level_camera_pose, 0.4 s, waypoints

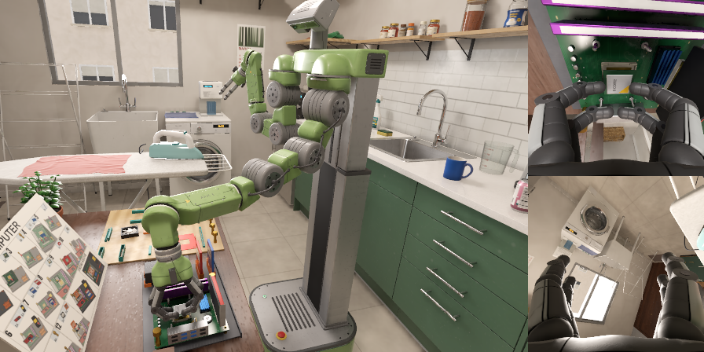R -168 144 1774, -44 62 65, -55 39 -74, 126, tips 18 -74 147, 18 74 147, -18 74 147, -18 -74 147. L -179 587 607, 18 96 -20, 92 -9 37, 29, tips 18 24 131, 18 -21 132, -18 -10 127, -18 10 127. Base. Camera 1381, 1 34 94, 100 -4 0
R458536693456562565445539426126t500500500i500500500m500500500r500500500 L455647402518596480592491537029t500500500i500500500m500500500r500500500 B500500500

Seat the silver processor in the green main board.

R458536694 L455647402517596480593491537015t500492496i500512495
